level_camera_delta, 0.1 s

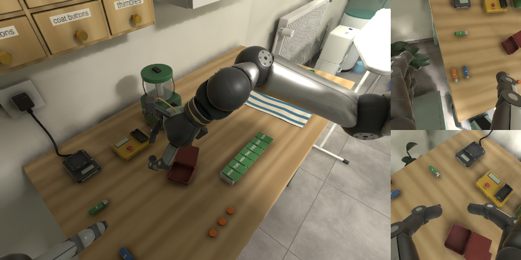R -107 377 316, -70 71 0, -13 -12 98, 35, tips 0 -29 129, 23 102 129, 0 24 130, -23 102 129. L -209 335 81, -13 83 54, 85 -19 50, 126, tips 0 76 145, 23 -74 147, 0 -74 147, -23 -74 147. Camera 511, 0 70 71, 100 0 0

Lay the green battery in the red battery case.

R462505481502495499491t500503500i500501500m500501500r500501500 L500500500
